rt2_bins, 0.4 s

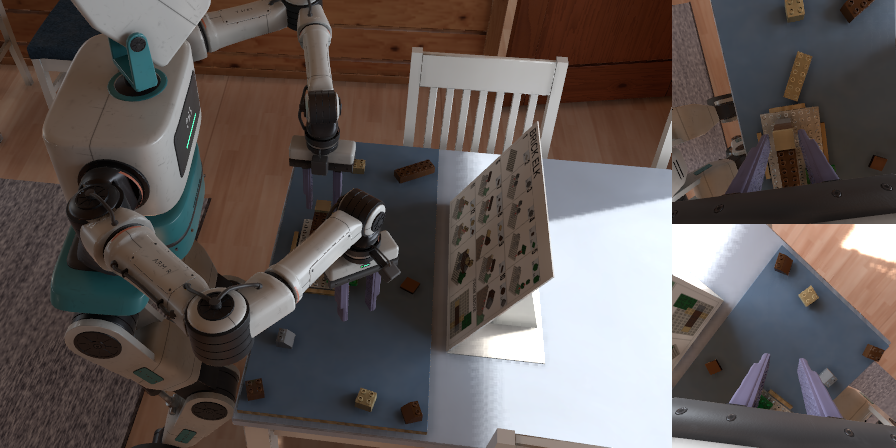R 460 -221 138, 0 2 -100, -89 -45 -1, 45. L 386 77 108, 0 0 -100, 99 -11 0, 46. Base. Camera 438 -1028 1224, -1 68 -73, 100 3 1

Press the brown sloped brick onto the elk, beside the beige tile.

0 163 97 122 127 126 198 164 128 128 128 128 128 128 164 128 128 128
